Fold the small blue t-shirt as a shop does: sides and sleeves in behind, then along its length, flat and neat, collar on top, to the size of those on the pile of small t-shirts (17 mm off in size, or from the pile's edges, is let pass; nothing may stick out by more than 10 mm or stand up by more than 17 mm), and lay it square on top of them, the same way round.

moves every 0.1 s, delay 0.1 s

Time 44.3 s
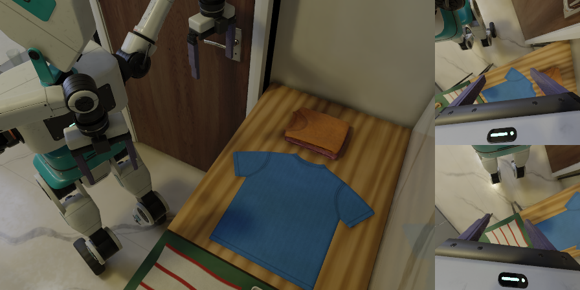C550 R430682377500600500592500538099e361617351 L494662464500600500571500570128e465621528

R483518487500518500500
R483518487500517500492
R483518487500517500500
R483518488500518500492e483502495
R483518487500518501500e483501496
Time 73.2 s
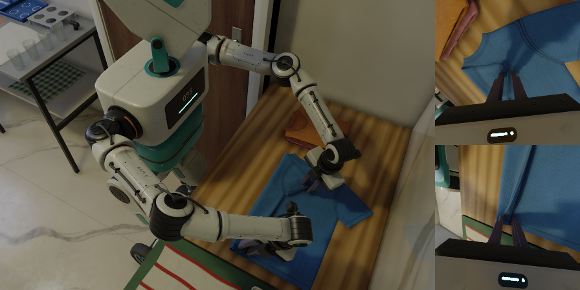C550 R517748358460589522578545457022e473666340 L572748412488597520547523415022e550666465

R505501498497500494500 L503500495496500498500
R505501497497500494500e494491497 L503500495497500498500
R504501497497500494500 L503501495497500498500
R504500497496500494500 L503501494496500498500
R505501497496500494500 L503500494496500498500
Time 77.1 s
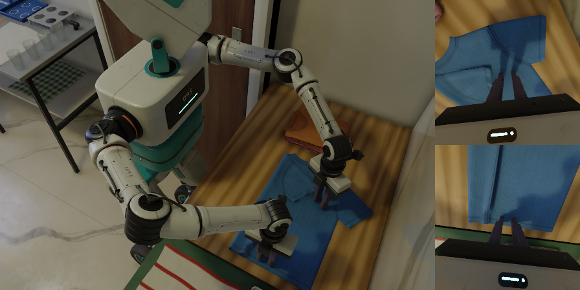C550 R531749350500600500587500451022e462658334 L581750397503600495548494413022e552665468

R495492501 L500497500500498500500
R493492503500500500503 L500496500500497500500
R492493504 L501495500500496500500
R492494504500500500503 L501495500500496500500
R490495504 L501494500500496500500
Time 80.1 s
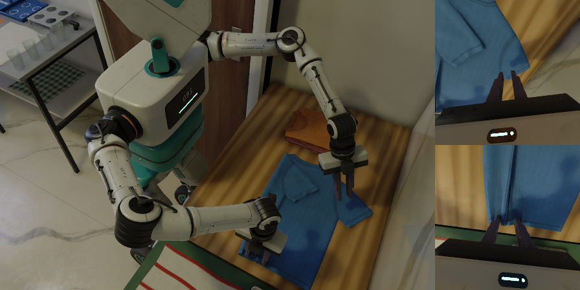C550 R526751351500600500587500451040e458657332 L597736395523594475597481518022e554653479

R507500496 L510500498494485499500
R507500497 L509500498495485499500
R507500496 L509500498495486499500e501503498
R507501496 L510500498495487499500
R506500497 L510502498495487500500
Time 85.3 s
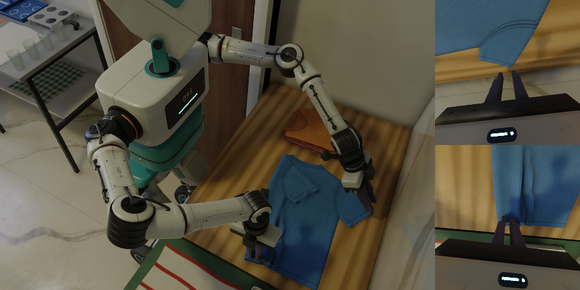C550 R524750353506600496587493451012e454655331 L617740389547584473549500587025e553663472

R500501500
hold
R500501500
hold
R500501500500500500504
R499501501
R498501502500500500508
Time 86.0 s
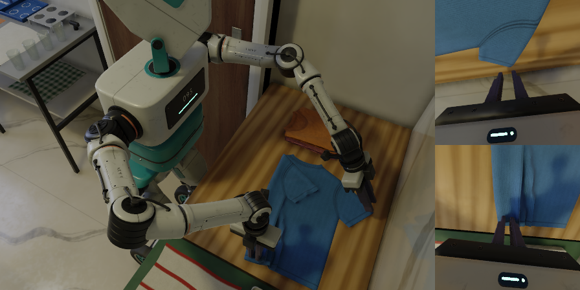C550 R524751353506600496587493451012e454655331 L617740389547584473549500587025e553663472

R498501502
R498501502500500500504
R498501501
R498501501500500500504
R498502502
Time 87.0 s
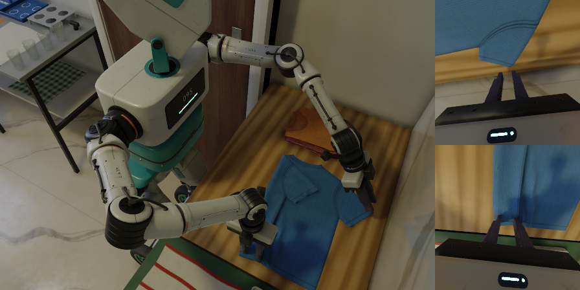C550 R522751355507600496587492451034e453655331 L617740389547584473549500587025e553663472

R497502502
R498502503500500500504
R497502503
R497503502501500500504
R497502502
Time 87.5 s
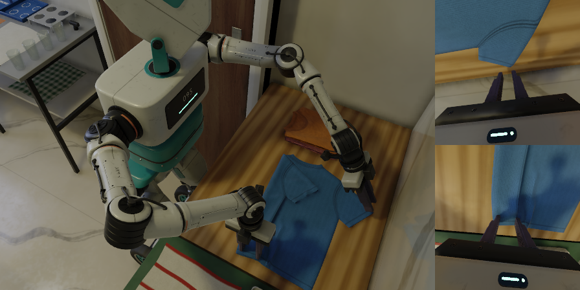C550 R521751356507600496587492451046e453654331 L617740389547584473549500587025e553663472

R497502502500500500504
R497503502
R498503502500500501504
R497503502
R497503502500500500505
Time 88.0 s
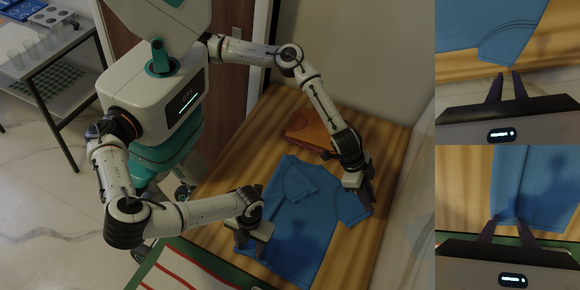C550 R520751357506600496587492451053e453654331 L617740389547584473549500587025e553663472

R497502503
R497503502500500500504
R498503502
R498503502
hold
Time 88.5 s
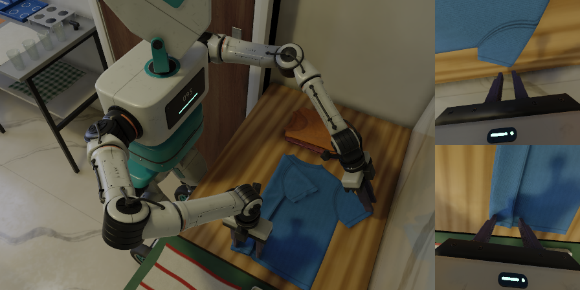C550 R519751358507600496587492451062e452654331 L617740389547584473549500587025e553663472

hold
R499502500
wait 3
R499501500
R499499500 L500501500
R500496500
R501494499 L500502501
R503492499 L501503501
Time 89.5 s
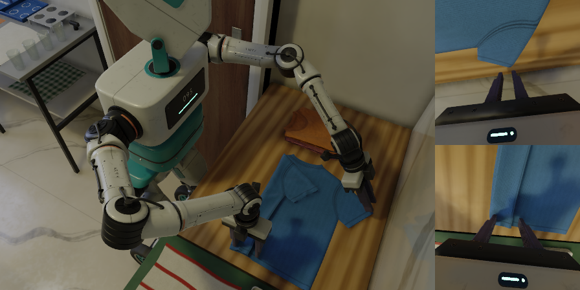C550 R519750358506600496587493451062e452654331 L617740389547584473549500587025e553663472

R504491498500500500496 L501503500
R505490497501500501500 L501503500
R506490495501500501491 L500503500
R508491494500500501500 L501503501
R511492493500500501486 L501503501
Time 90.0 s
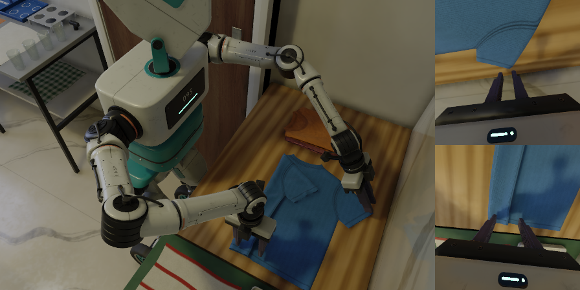C550 R521745357506600497587494451062e452652331 L618742390547584473549500587025e553664472

R513493492501500501500 L501503501499499499500
R514495491501500501494 L501503500
R515496490 L501503500500500500500
R517496489500500501495 L501504500
R518496488 L501504500
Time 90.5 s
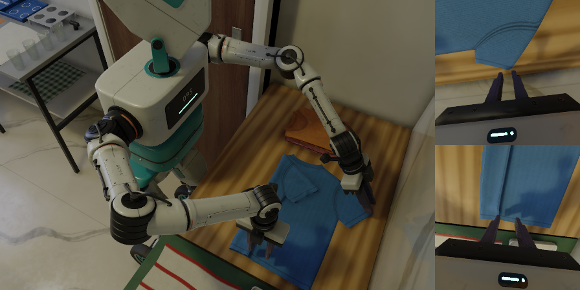C550 R528741352504600498587496451042e456653333 L618743390548584473549500587025e553665472

R519498487500500501495 L500503500
R520499487 L500503500
R521500486500500501495 L501504500
R522501486e519505511 L501504500
R522502486500500500495e520506512 L501503500
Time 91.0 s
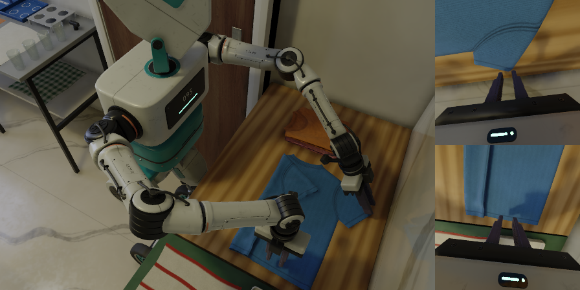C550 R539740345501600499587499451027e465656337 L619745390548584473549500587025e553667472

R521503486500500500500 L501502500
R521505487 L500503500
R520506487 L500503500
R519507489 L501503500
R517508490 L501503500
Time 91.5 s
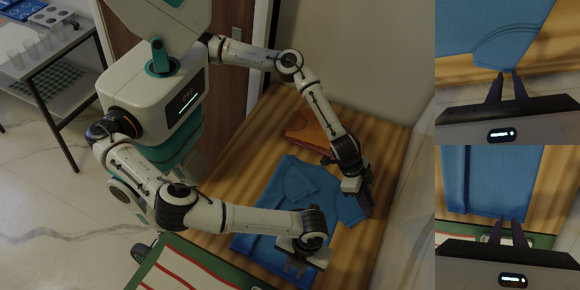C550 R550742337500600500587500451022e476662344 L619747390548584473549500587025e553668471

R515510491500500500500 L500503500
R512510492 L501503500
R509510494 L501503500
R506509496
R504508498 L500501500
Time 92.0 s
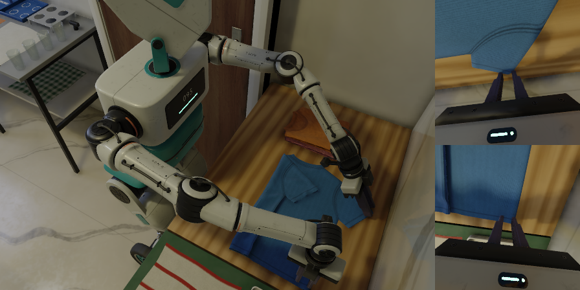C550 R557747333500600501587500451022e486670353 L619749390548584473549500587025e553669471

R502506499 L501501500
R501505500 L501501500
hold
hold
hold
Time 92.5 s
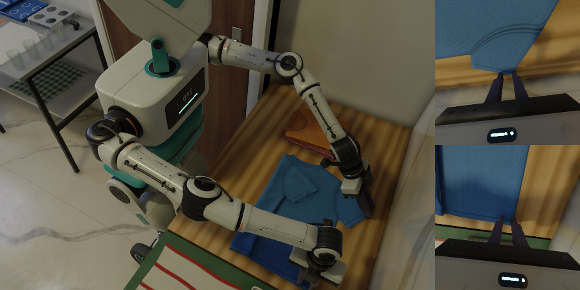C550 R558750333500600500587500451022e487673355 L620749390548584473549500587025e553669471

R500501499 L500501499
R500502499 L501502499
R500503500 L501502499
R500503501 L501502499500500500497
R500503500 L501503499500500500496
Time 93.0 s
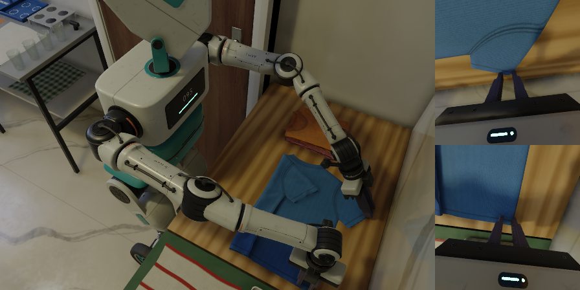C550 R558751332500600500587500451022e487674356 L620750389548584473549500587025e553670470

R500503500 L501502500500500500509
R500504500
L501502500
hold
R499504501 L501502499
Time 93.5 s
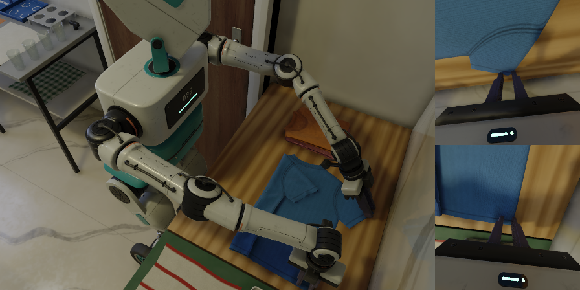C550 R558752332500600500587500451022e488674356 L620750389548584473549500587024e553671470

R499504501500500500496 L501503499500500500495
R498504501
R498504501500500500493 L500503499500500500490
R498504501 L501504500
R498504501500500500497 L501504500501500500497
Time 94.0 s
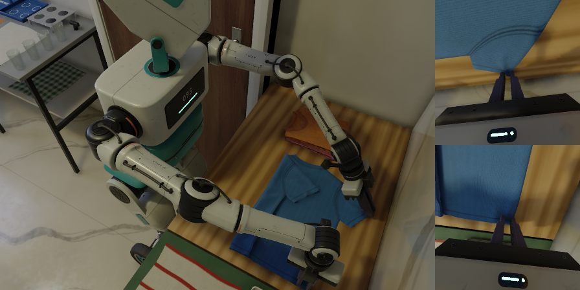C550 R558752333501600499587499451015e486673354 L621750389548583473548501587014e553671469

R496504502
R496504502501500501494 L500504500500500500494
R498504501501500501494 L500504500500500500494
hold
R499504500500500500495 L501505500
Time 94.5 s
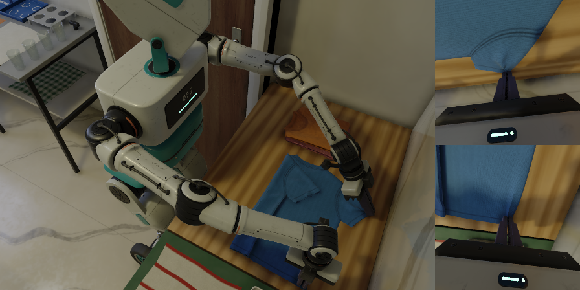C550 R557752333500600500587500451004e485672352 L621750389548583473549500587003e553671469

hold
hold
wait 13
R500505500
hold
R500504500
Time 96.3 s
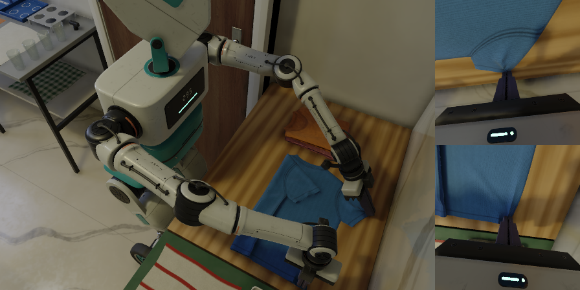C550 R556752333501600500587499451001e484672352 L621750389548583473549500587003e552672469

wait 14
L501506500
hold
L500505500
hold
hold
hold
R500503500
hold
R500504500
hold
hold
hold
hold
hold
hold
hold
hold
hold
hold
hold
hold
hold
L500504501
L499502501
R499503500 L499499501
R499502501 L498496502
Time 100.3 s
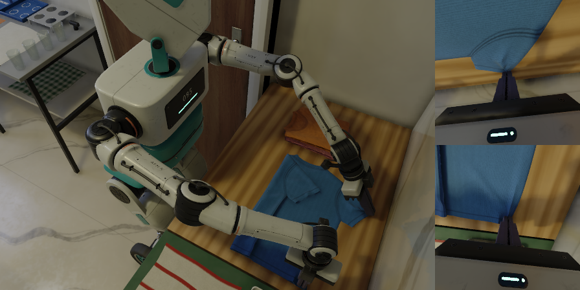C550 R556752333501600500587499451001e484672352 L620750389548583473549500587003e553671469

R498501501 L497493502
R498499501 L497491502
R498498501 L496490502
R498497501 L495489503
R498497501 L494488504
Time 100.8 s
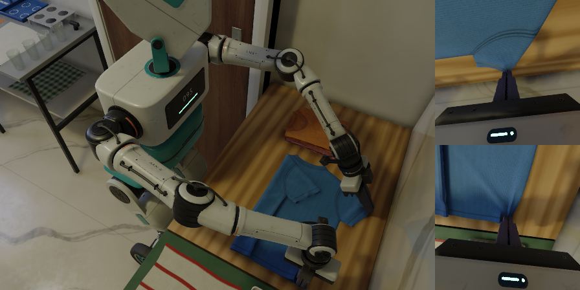C550 R556751334500600500587500451001e483671350 L619746390548583473549500587003e554667472

R498496501499500499500 L493486504
R498495501499500498500 L492486504
R497495501499500497500 L491485505
R496496501498500496500 L489485506e500482510
R496495502498500496500 L488485506
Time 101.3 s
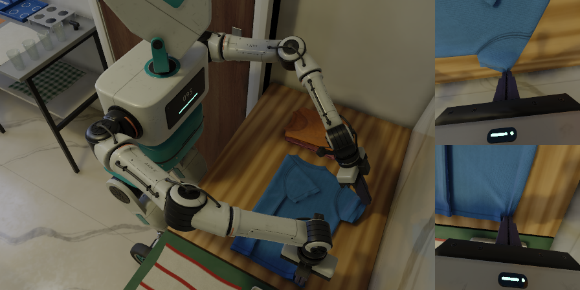C550 R554749335504600498587495451001e479667346 L614738393548583473549500587003e555660477

R496495503498500497500 L488485507
R496496502498500497500 L488487508
R495496503499500497500 L487488508
R495496502499500496500 L486488508
R495497503498499496500 L486489508
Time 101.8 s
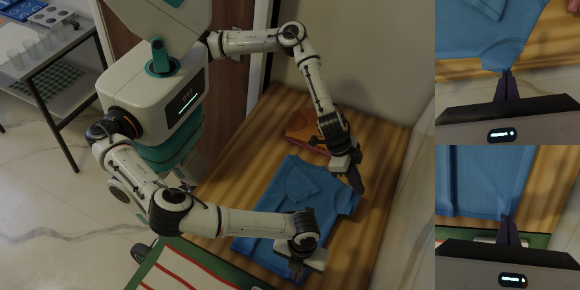C550 R552746336511599494587488451001e472662341 L607730397548583473549500587003e555652483

R496497503498499497500 L486490508
R496496503498500497500 L485491508e497486509
R495497502499500497500 L486492508
L491495505
R499500501 L497499502
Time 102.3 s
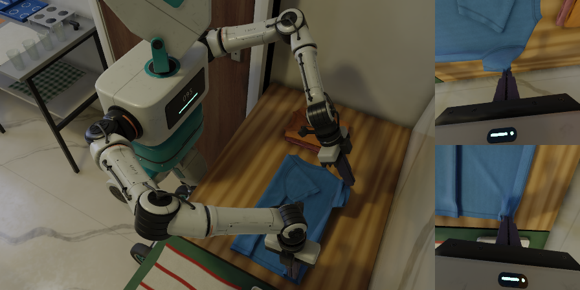C550 R549744337517598491586481452001e466658337 L599725401548583473549500587003e554645489

hold
hold
hold
hold
hold
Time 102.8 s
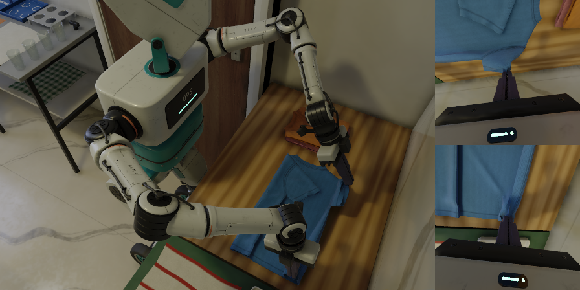C550 R549744338517598491586481452001e466658337 L599724401548583473549500587003e554644489

hold
hold
R500499500499500499500 L498499501
R499498501 L495497503
R497497501499501498500 L492495504
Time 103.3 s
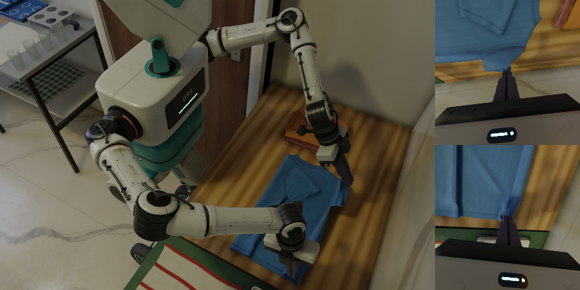C550 R549744338517598490586480453001e466658337 L599724402548583473549500587003e554644490

R497497501498501497500 L490495505499500499500
R497497502498500497500 L488495506
R496497503498500497500 L487496508
R495498502498500497500 L484498509
R494499503498500496500 L482499510e497491507
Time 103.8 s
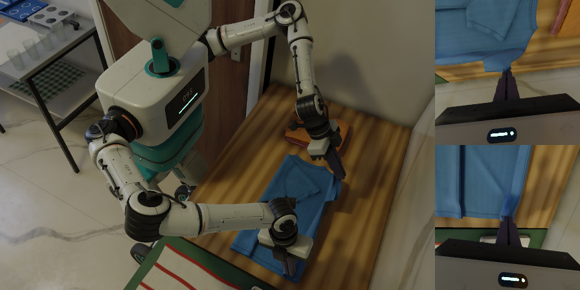C550 R547743339522597487584474453001e462656335 L592722405549583472549500587003e553641494

R494499503498500496500 L482500511e496491507
R494499504498500496500 L482501511
R494500504498500497500 L481503511
R494501503498500496500 L481504510
R494501503498500496500e491495497 L482506510
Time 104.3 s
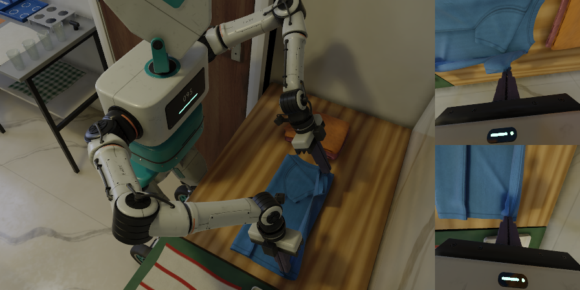C550 R544742341529594483582466454001e457654333 L582722411549582472549500587003e552637498

R494501503498500496500 L483508510
R495502503498500496500 L483510510
R494503503498500496500e492505495 L483511510
R495502503498500496500e491508494 L483512509
R495503503498500496500e493508495 L484513509
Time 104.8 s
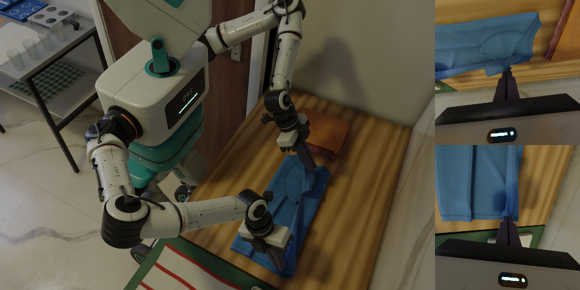C550 R541743342537591479579458455001e452653331 L572727417549582472549501587003e552637501

R495504502498500496500e493505496 L486514509
R496503503498499496500e494503497 L486515508
R496504503498500497500 L487516507
R496505502498500497500 L488516507
R497505502498500496500 L489516506
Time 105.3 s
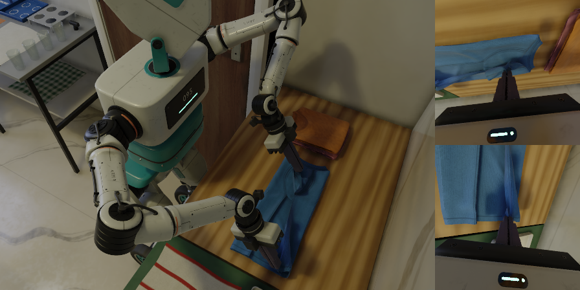C550 R538745344543587476576451457001e449656329 L565735421549582472549501587003e553639500

R497503502498500496500 L491515505500500499500e507517497
R497503501498500497500 L492514504e507518498
R498503501498500498500 L494513504
R499503501499500498500 L495511503
R499503501499500498500 L496509502
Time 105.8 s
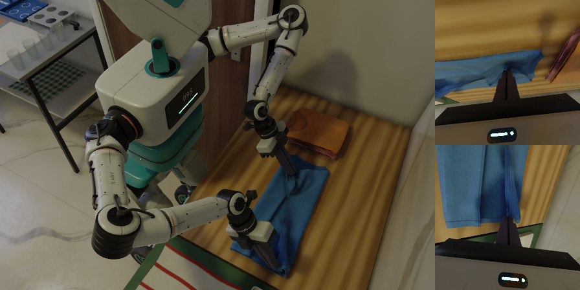C550 R537747345548583473573445459001e447658328 L560743424550582472549500587002e556646498

L497507502
R499501500499500499500 L498506501
R499501500 L499504501
R499501500500500499500 L499503501
hold
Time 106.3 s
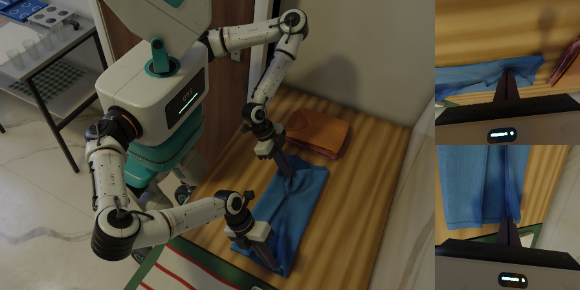C550 R536748345550582472572443460001e447659327 L559746424550582472549500587003e557649497

L500501500
L500501500
hold
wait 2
L501497500
R501498500500500501500 L501494499
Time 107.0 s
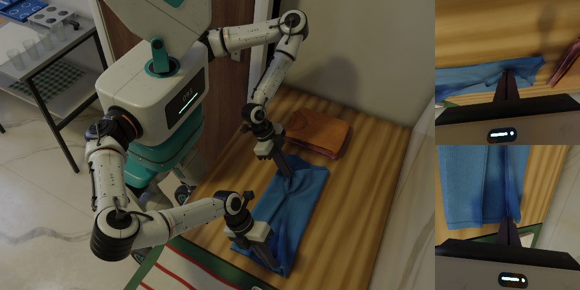C550 R536748345550582472571443460001e446660327 L559747424550582472549500587003e557650497

R501497500 L502490499
R502496499501500502500 L503487499
R502495499502500503500 L504484497e495487503
R502495499502500503500 L506482496
R502495498502500503500 L508480495
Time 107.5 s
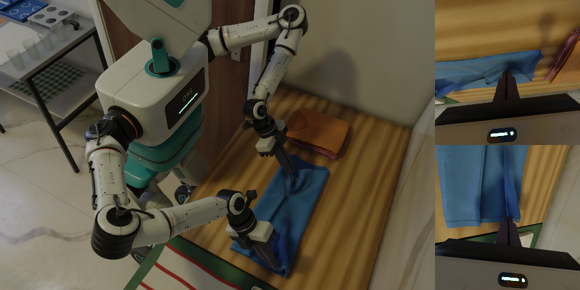C550 R537746345547584473573446459001e447658328 L560741424550582472549500587003e556645499

R503495498502500504500 L510480495
R504495498502500504500 L512481494
R504495498502500504500 L513481492
R504495497502500503500 L514482492
R504496497502500503500 L515482491500500499500e496492501
